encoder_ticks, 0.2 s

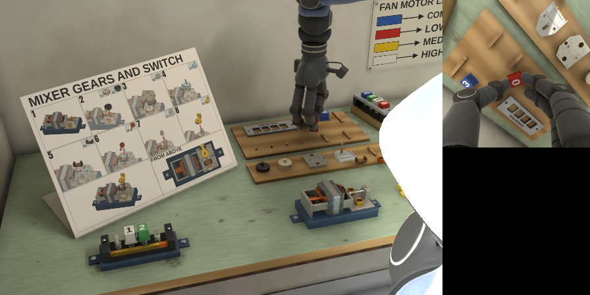R joints 25 130 -40 106 -70 31 17, 350 -851 60, 0 -2 -100, 30 95 -2, 20, tips 0 -21 177, 15 17 179, -15 26 178. Torso joints 361. Base. Camera 184 333 662, 29 -82 -50, -95 -31 -5
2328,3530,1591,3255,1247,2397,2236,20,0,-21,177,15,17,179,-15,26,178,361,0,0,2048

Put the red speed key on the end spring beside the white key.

2345,3553,1631,3311,1250,2362,2276,5,0,-12,174,15,4,175,-15,25,178,361,0,0,2048
